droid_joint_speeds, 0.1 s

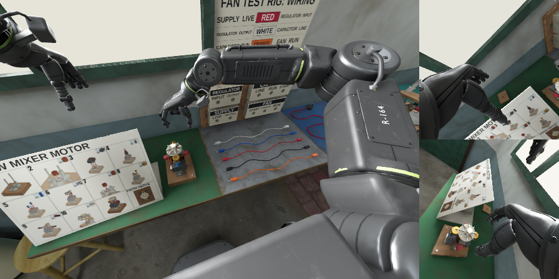R joints 111 40 -102 108 108 -48 -3, 483 -31 1083, 0 3 -100, 38 93 2, 60, tips 13 3 105, 20 75 106, 5 76 105, -8 34 55, -18 33 50. L joints 150 44 -124 109 100 -68 58, 499 177 1219, 0 0 -100, -100 0 0, 81, tips 13 10 103, 18 -89 104, 3 -90 105, -11 -90 102, -24 -88 86. Torso joints 722. Base. Camera 128 -24 1390, 63 -20 -75, -31 -95 0

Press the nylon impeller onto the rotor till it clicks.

[0.00, 0.01, 0.01, -0.01, 0.01, -0.02, -0.01, 0.25, 0.000, 0.000, 0.000, 0.000, 0.000, 0.000, 0.000, 0.000, 0.000, 0.000, 0.000, 0.000, 0.000, 0.000, 0.000, 0.00, 0.00, 0.00, 0.00, 0.00, 0.00, 0.00, 0.00, 0.000, 0.000, 0.000, 0.000, 0.000, 0.000, 0.000, 0.000, 0.000, 0.000, 0.000, 0.000, 0.000, 0.000, 0.000, 0.000, 0.000, 0.000, 0.00]
